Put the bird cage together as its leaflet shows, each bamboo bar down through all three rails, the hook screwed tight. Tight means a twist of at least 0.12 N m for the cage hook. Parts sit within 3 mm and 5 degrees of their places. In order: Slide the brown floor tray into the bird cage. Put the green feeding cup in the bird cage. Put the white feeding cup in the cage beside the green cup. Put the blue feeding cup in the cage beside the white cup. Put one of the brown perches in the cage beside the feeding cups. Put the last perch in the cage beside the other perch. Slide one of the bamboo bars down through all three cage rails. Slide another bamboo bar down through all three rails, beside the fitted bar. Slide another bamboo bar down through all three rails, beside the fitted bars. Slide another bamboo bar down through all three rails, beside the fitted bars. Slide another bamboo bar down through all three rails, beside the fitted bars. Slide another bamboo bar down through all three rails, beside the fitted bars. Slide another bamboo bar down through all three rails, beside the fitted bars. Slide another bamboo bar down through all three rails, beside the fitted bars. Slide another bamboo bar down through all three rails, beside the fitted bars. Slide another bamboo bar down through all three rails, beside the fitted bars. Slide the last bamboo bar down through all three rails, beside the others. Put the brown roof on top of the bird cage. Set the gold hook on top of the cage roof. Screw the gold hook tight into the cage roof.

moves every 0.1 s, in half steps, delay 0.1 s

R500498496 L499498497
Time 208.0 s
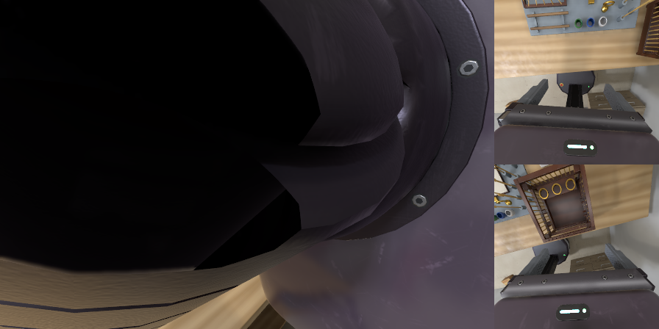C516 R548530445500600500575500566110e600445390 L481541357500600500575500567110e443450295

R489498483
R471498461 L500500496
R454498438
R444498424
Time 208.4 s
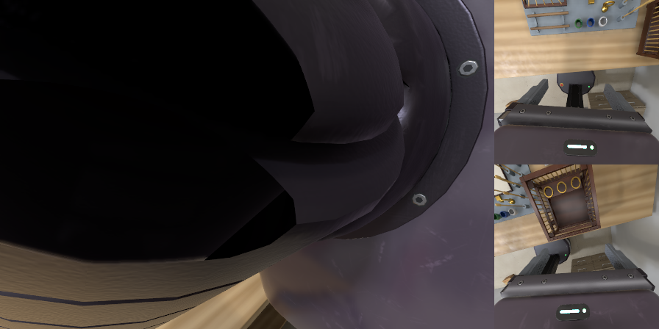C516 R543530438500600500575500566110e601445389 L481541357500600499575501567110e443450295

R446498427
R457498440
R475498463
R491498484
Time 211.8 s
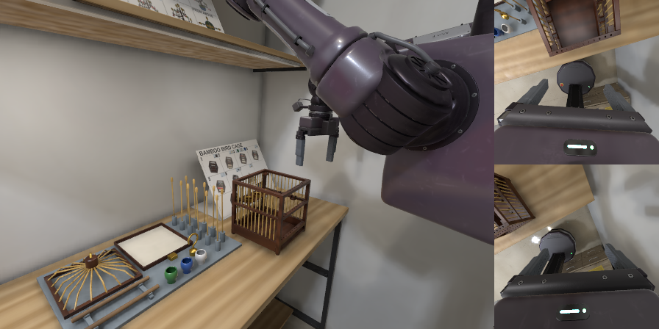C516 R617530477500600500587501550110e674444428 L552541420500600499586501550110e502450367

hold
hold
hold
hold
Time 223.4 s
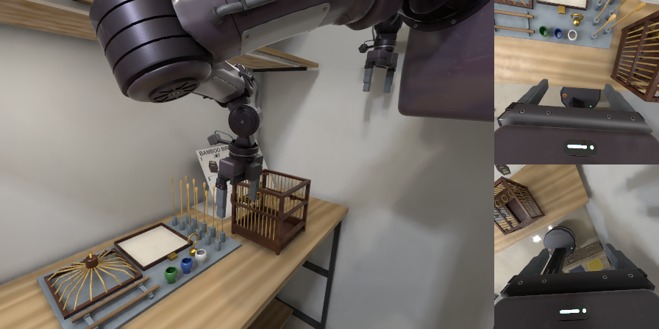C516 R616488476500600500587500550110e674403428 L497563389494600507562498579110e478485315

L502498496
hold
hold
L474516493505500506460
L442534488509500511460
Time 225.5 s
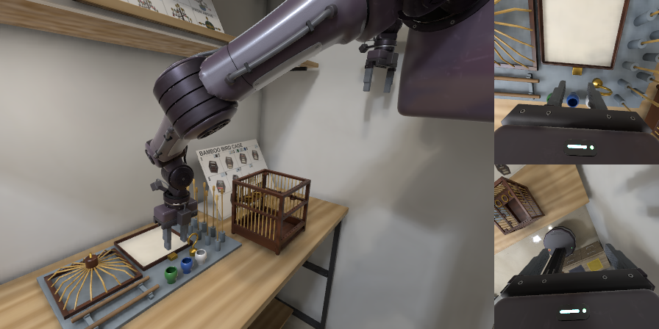C516 R616488476500600500587500550110e675403428 L453601403492600506564500577042e484498336

hold
hold
hold
L502498496
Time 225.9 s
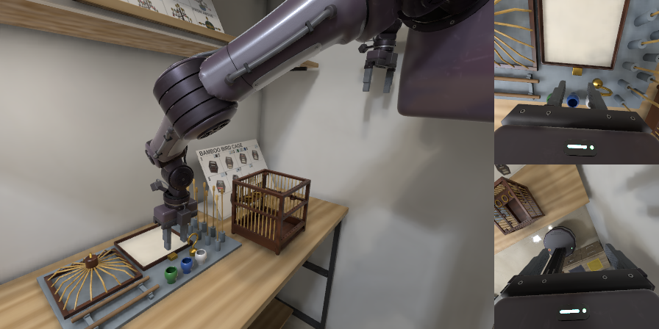C516 R616489477500600500587500550110e674403428 L453601403492600506564500577042e484498336

hold
hold
hold
L497520503
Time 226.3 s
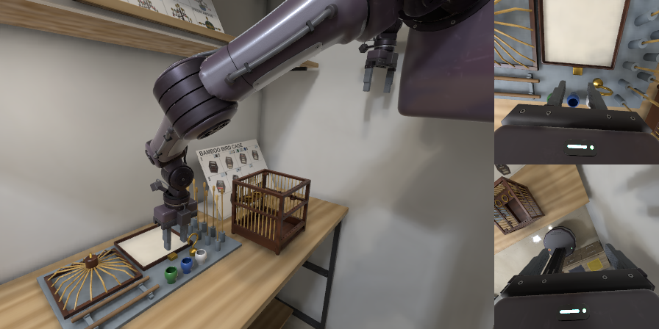C516 R616488476500600500587500550110e674403428 L453601403492599506564500577042e484498336

L491542508502498499500
L490546510
L490540510
L492528506
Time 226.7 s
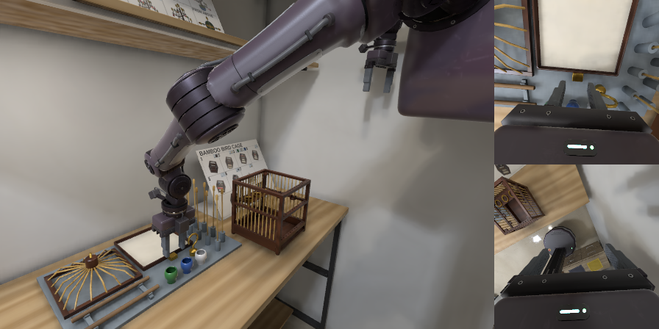C516 R616488476500600500587500550110e674403428 L451610405493600506563499578042e488501346

L495518504
L498510501
L502506499
L502502496
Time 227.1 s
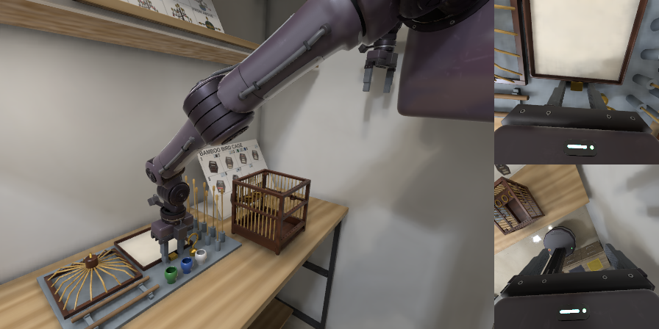C516 R616488476500600500587500550110e675403428 L450614406493600506563500578042e491502350

hold
L503498497500500500460
L503498497500500500460
L503498497500500500460
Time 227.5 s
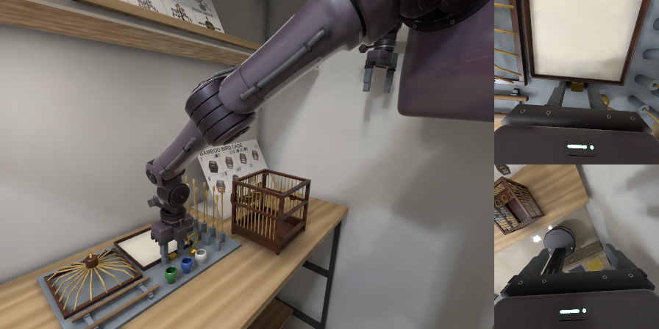C516 R616488476500600500587500550110e674403428 L450615406493600506563500578042e491502351

hold
hold
L502496499500500500466
hold
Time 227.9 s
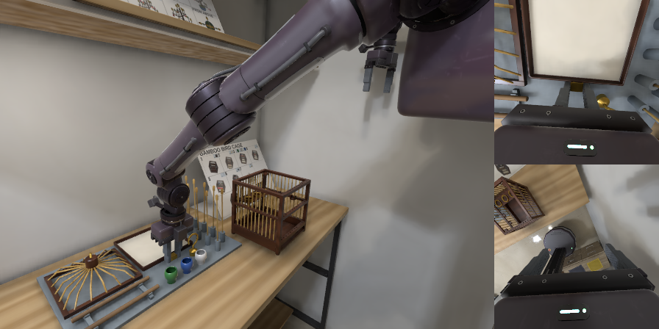C516 R616488476500600500587500550110e674403428 L450615406493600506563500578023e491502351

hold
L503494497
L503482497
L503468497
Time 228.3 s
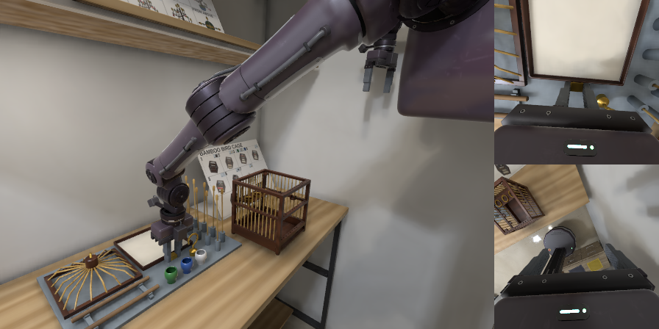C516 R616488476500600500587500550110e674403428 L450613406493600506563500578023e490502350

L502462496
L502466496
L503478497
hold
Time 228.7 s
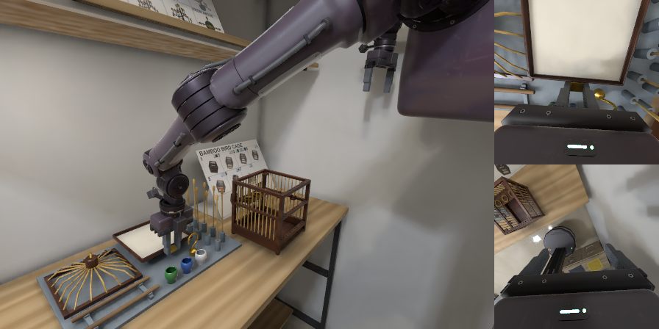C516 R616488476500600500587500550110e674403428 L450607406493600506563500578023e487500345

hold
L501496502501500502500
hold
hold
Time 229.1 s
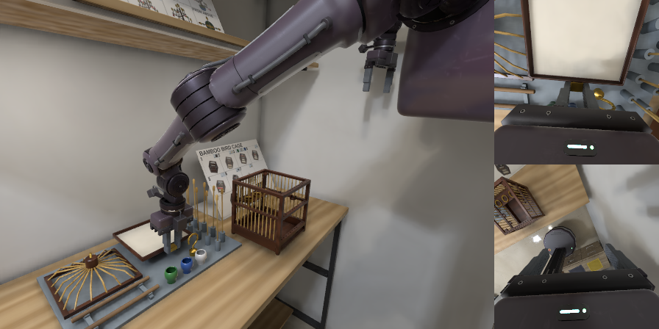C516 R616488476500600500587500550110e674403428 L450607406493600506563500578023e487500345

L502498496
hold
hold
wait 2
L503464497
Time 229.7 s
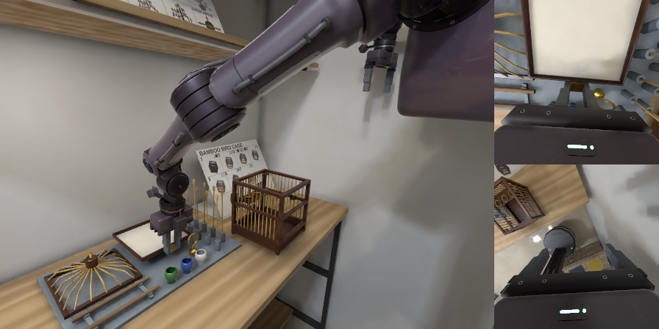C516 R616488476500600500587500550110e674403428 L450607406493600506563500578023e487500344

L505434493
L525428470501500502500
L550436447e475470415
L564448433501500502500
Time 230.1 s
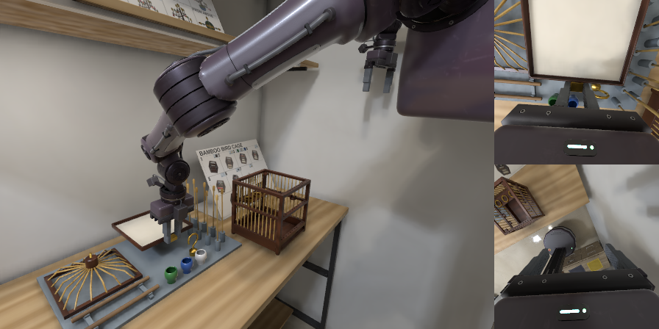C516 R616489477500600500587500550110e675403428 L453595402492599507563500578023e481494329

L573460428503500500500
L576468426
L578472424501500502500
L583478431
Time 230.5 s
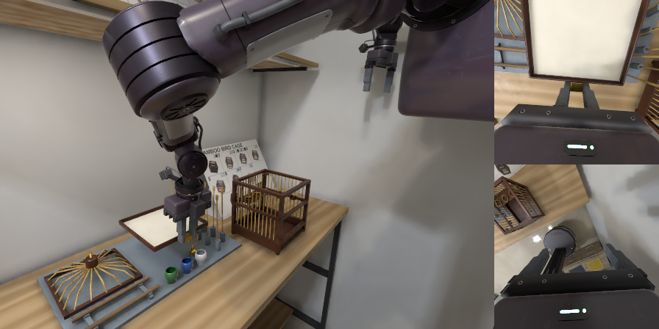C516 R616488476500600500587500550110e674403428 L469586386491599508563500578023e480485310

L588482434
L593486440
L597492448503500500500
L602498454
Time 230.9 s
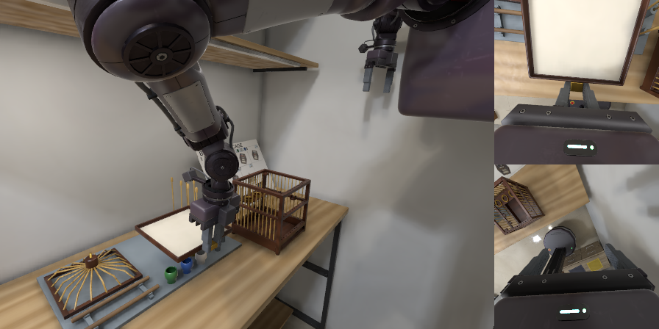C516 R616488476500600500587500550110e674403428 L486583374490599508563500578023e480479302

L605500459
L606504469
L608508475500500497500
L609512479e512544508
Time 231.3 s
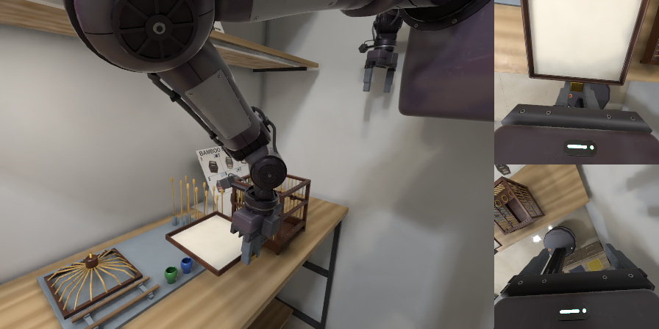C516 R616488476500600500587500550110e674403428 L512583364490599509563499578023e482481299

L609514482502500499500e517552512
L608516490502500499500e526562513
L610518493e533570515
L608520500502500499500
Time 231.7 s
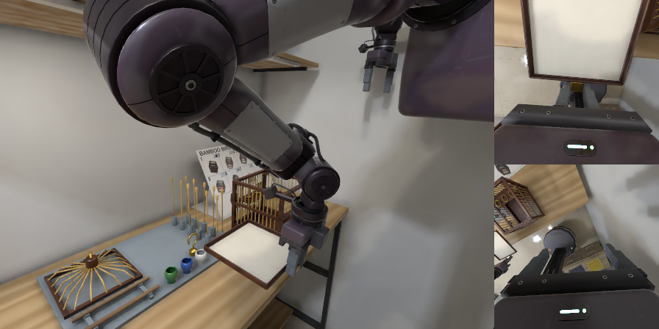C516 R616488476500600500587500550110e674402428 L536587361492599509563498578023e487494302

L607522509
L605524518500500497500
L602526531
L592530544500500500500
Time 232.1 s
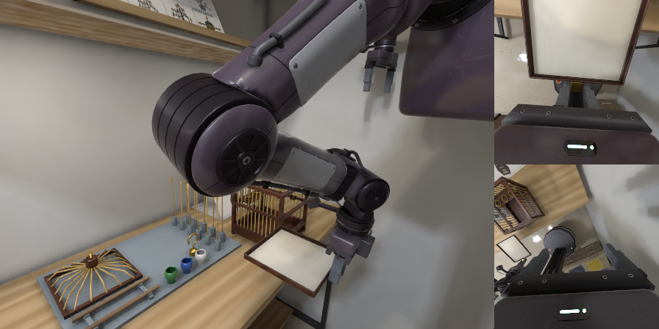C516 R616488476500600500587500550110e674403428 L556591364493599510562497578023e495507307

L582530560
L571532572500500500500e582562554
L558532582499500498500e582552560
L546532589498498501500
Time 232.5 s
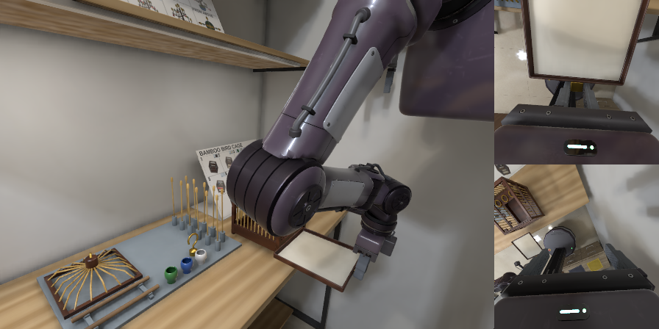C516 R616489476500600500587500550110e674403428 L576600379493599508562498578023e517525321

L540532591
L535532585500500500500
L530530576500500500500
L517530553
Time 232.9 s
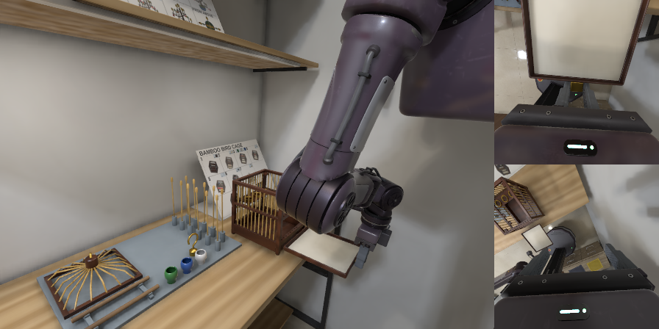C516 R617489477500600500587500550110e674403428 L585608399493600506562500578023e531530337

L502526532
L496516514
hold
hold
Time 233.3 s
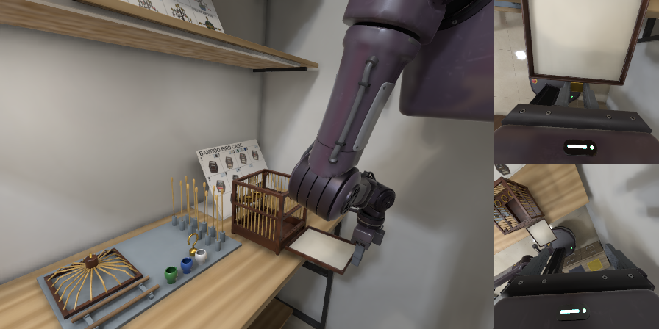C516 R617489477500600500587500550110e674403428 L587613406493600506562500579023e533529341

hold
hold
hold
hold
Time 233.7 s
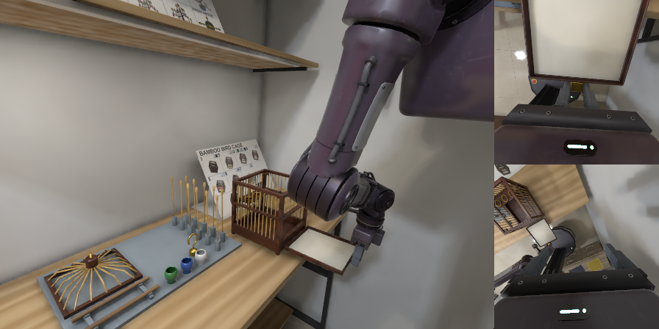C516 R617488476500600500587500550110e674403428 L587613406493600507562499579023e532529341

L499498498
hold
hold
L499500498
hold
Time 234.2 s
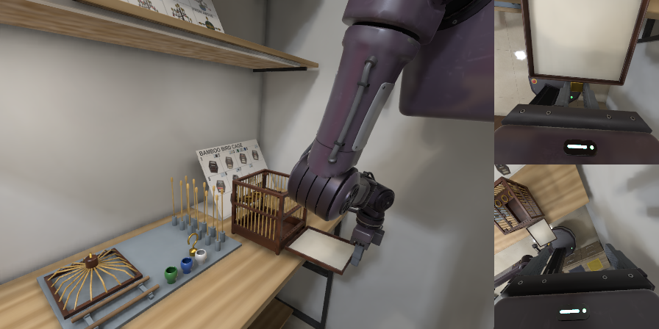C516 R616489476500600500587500550110e674403428 L586613406493600507562499579023e532529342

L499498498
hold
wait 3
L493500495
L486500496
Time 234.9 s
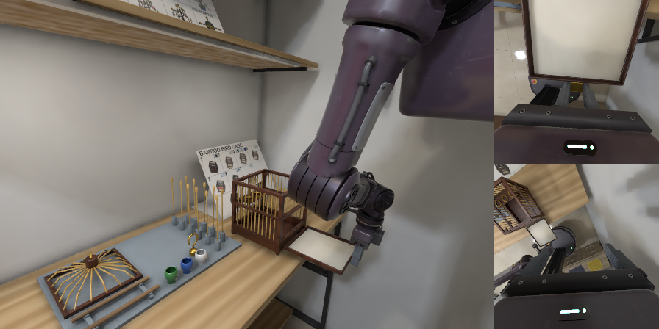C516 R617489477500600500587500550110e674403428 L586613406493600507562499579023e532529341

L484500500500500503500
L485500504
L488498507
L485498507
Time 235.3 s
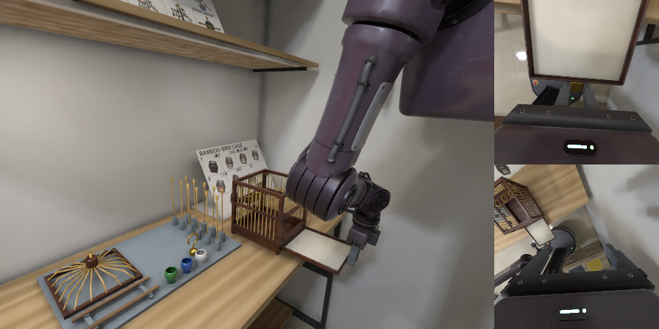C516 R617488476500600500587500550110e674403428 L584613406492599506562500579023e532529341

L486498508
hold
hold
L494500499
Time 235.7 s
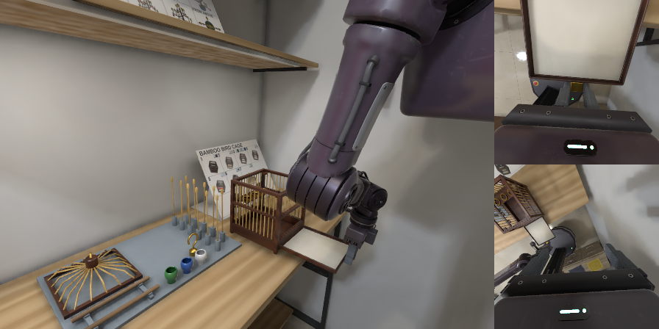C516 R617489476500600500587500550110e674403428 L582613407492599506562500578023e531529341

hold
L499500496
L502500493
L499498496
L493498503
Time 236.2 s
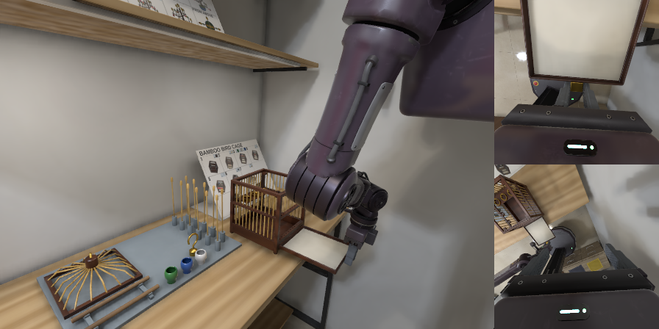C516 R616489477500600500587500550110e674403428 L583613407492599506562500579023e531529341

L488498507
L486498508
L488498507
hold
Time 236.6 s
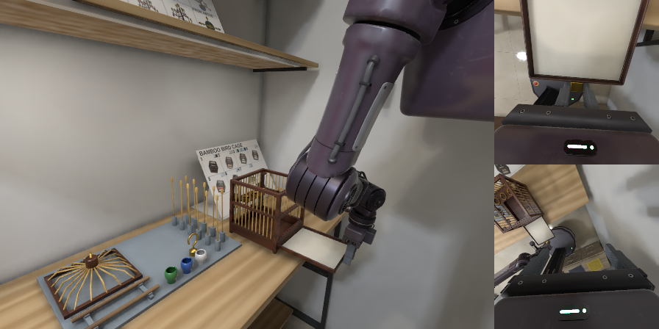C516 R617488476500600500587500550110e674403428 L581613408492599506562501578023e531529341

hold
hold
hold
L500500497
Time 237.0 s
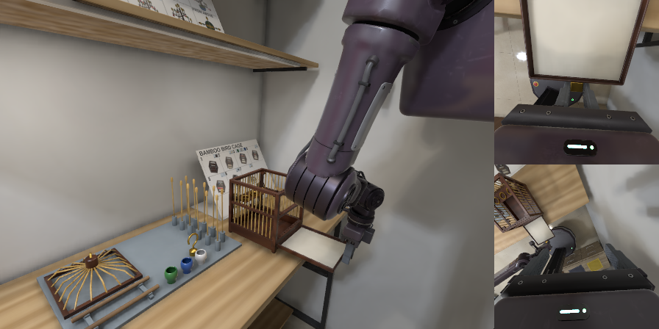C516 R617489476500600500587500550110e674403428 L581613408492599506562500578023e531529341

L503500495
L499498498
L494496505e498496510
L489496506
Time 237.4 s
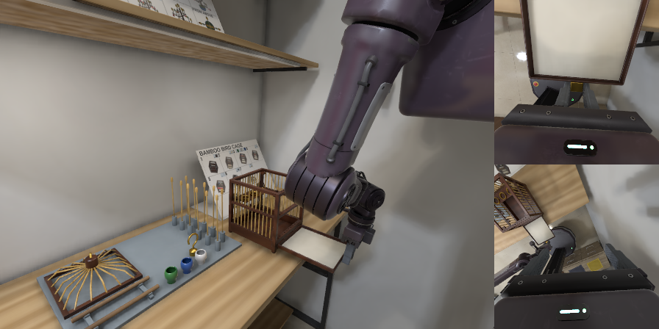C516 R616489477500600500587500550110e674403428 L581613408492599506562500579023e531529342

L486498508
L486500508
hold
L493498503
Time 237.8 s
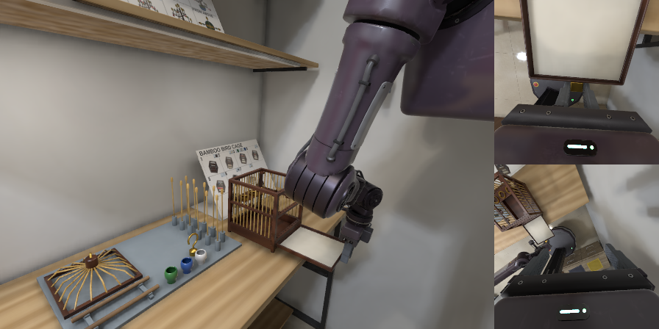C516 R617488476500600500587500550110e674402428 L580613409492599506562500578023e531529342

hold
hold
L499498498
L502498496
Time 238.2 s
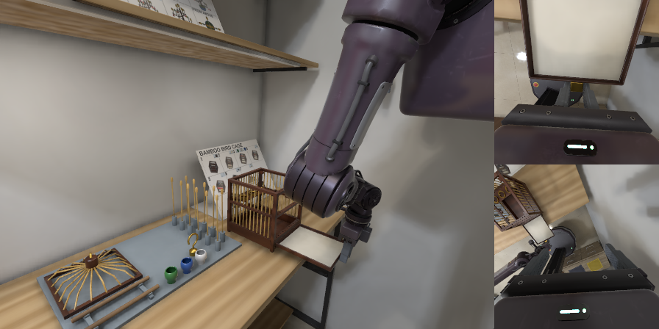C516 R617489476500600500587500550110e674402428 L580613409492599506562500578023e531529342

L499498498
L493500503
L489500506
L485498510
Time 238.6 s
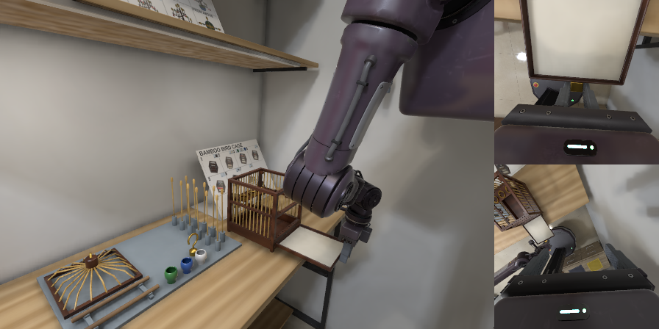C516 R617488476500600500587500550110e674403428 L579613410492599506562500578023e531529343

L486498508
hold
hold
hold
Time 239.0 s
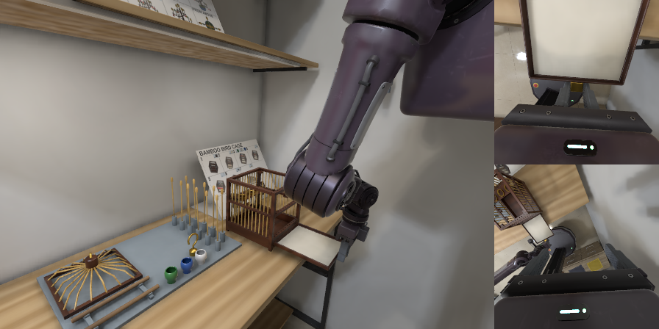C516 R616489477500600500587500550110e674402428 L578613411492599506562500579023e531529343

L499498498
L502498496
L505500496500500500500
L505500496500500497500
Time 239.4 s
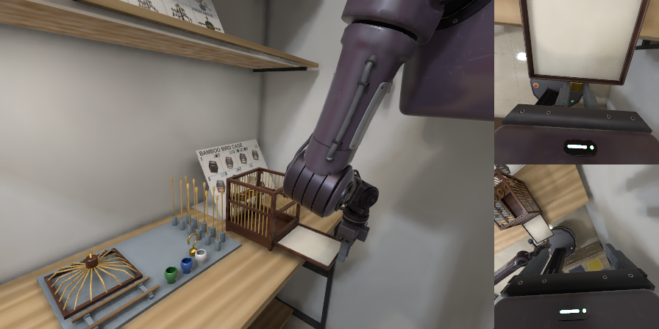C516 R616489477500600500587500550110e674403428 L579613411492600506562501579023e531529343

L505500496
hold
hold
hold
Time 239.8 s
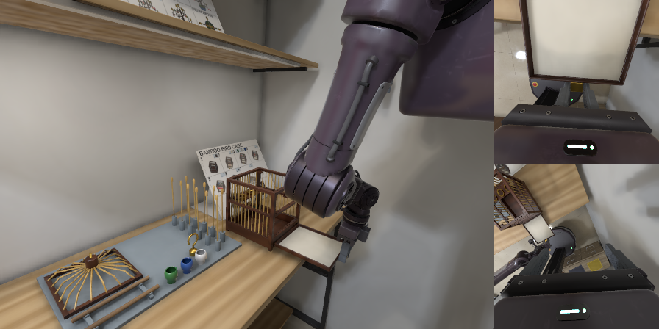C516 R617489476500600500587500550110e674403428 L579613410493600506562500579023e531529343

L497498500
L496500501
L494500502
L493498503
L491498505
